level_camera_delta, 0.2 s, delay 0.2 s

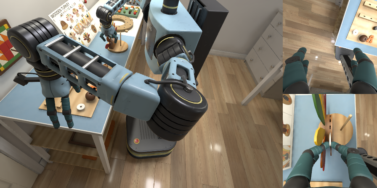R -170 567 991, 4 90 42, 99 2 -13, 0, tips 19 -7 131, 19 9 131, -19 38 131, -19 -38 131. L -195 395 280, 0 100 0, -11 0 99, 112, tips 19 66 131, 19 -66 131, -19 -66 131, -19 66 131. Base. Camera 1468, 6 75 65, 100 -8 0

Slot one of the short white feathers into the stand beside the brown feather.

R501504503500500500500t500508497i500488494m500500500r500500500 L500500500 B500500500
